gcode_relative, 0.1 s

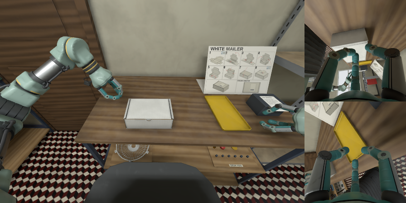R 412 -481 105, 68 23 -69, -69 -11 -71, 36, tips 0 -26 147, 22 13 147, -22 13 147. L 526 166 137, 4 -47 -88, 94 32 -13, 17, tips 0 36 145, 7 -3 144, -5 -2 144. Base. Head 1 42. Camera 108 0 473, 75 1 -67, 1 -100 0

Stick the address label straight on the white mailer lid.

T1 G91 G1 X-0.2 Y-24.0 Z-0.7 A-0.5 B-1.4 C-2.0 S35.7
T2 G91 G1 X2.3 Y0.4 Z0.6 A0.6 B1.1 C1.6 S20.2
T2 M100 (thumb) 0.0 -3.3 0.9
